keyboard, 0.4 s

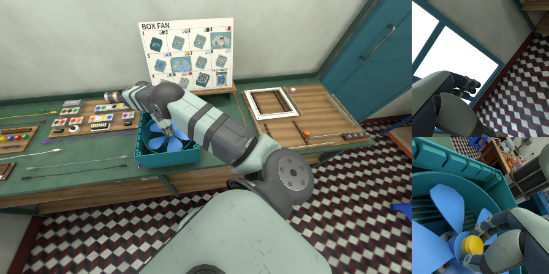R -170 538 378, 0 100 0, 61 0 -79, 23, tips 14 21 105, 21 56 106, 5 57 105, -8 36 47. L -492 470 -403, 0 100 0, 100 0 6, 81, tips 13 10 103, 18 -89 104, 3 -89 105, -11 -90 102. Base. Head -43 57. Camera 639, 0 84 54, 100 0 0

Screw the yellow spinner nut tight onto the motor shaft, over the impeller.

R> x14 thumb -1 -6 2 index 0 3 1 middle 0 2 1
